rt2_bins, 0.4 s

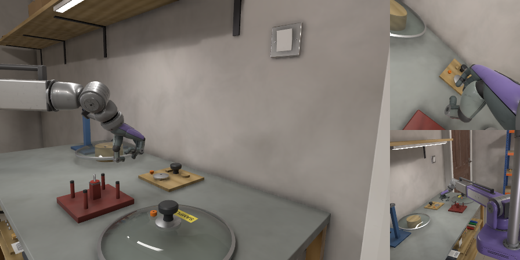R 700 -338 86, -1 0 -100, 98 17 -1, 9, tips 17 27 104, 17 68 105, 7 34 82, -8 30 76, -18 32 68. Base. Camera 381 -1052 309, 63 76 -15, 78 -63 2

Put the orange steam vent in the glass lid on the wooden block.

0 187 154 113 128 128 128 229 128 128 128 128 128 128 128 129 131 128 129 129 128 129 129 128 128 128
